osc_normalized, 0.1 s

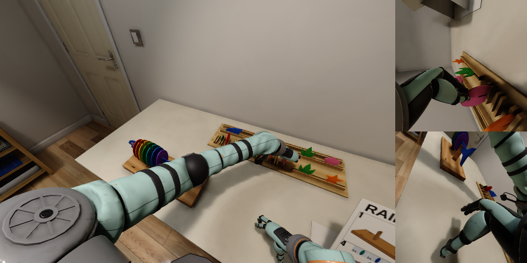R 320 -57 823, 0 0 -100, 64 77 0, 81, tips 13 -11 103, 18 88 105, 3 89 106. L 663 -64 848, 66 -7 -74, 5 100 -4, 1, tips 12 -31 105, 17 -44 106, 3 -46 105. Base. Head 30 37. Camera 125 42 1394, 62 40 -67, 50 -87 -6

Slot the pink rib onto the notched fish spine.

[0.000, 0.000, 0.000, 0.000, 0.000, 0.000, -1.00, 0.000, 0.000, 0.000, 0.000, 0.000, 0.000, 0.000, 0.000, 0.000, 0.001, -0.002, 0.035, 0.000, 0.000, 0.000, 1.00, 0.000, 0.000, 0.000, 0.000, 0.000, 0.000, 0.000, 0.000, 0.000, 0.000, 0.000, 0.000, 0.000, 0.000]
